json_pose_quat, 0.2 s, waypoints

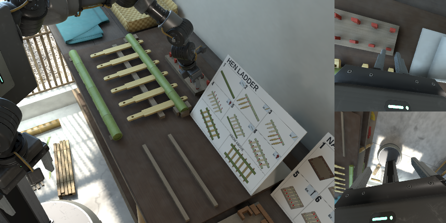R 373 -100 423, 0 0 -100, 0 -100 0, 110. L 408 719 80, 19 27 -94, 83 -56 0, 26. Base. Camera 818 -300 1092, -32 59 -74, 88 48 0
{"right": {"position": [0.373, -0.100, 0.423], "rotation": [0.000, 1.000, 0.000, 0.000], "gripper": 0.110}, "left": {"position": [0.408, 0.719, 0.080], "rotation": [0.078, -0.870, -0.463, -0.150], "gripper": 0.026}, "base": [0.000, 0.000, 0.000]}

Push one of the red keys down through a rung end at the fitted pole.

{"left": {"position": [0.434, 0.762, 0.079], "rotation": [0.095, -0.865, -0.459, -0.180]}}
